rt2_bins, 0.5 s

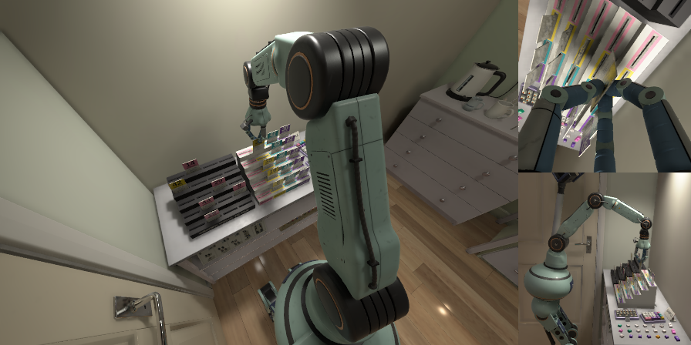R 525 -91 1044, -3 1 -100, 100 0 -3, 0, tips 0 -9 145, 6 4 145, -6 4 145. Base. Head -29 52. Camera 38 173 1525, 54 -30 -79, -48 -88 0

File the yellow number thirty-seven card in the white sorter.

0 130 111 119 129 130 128 255 128 128 128 128 128 128 128 128 128 128 128 128 128 128
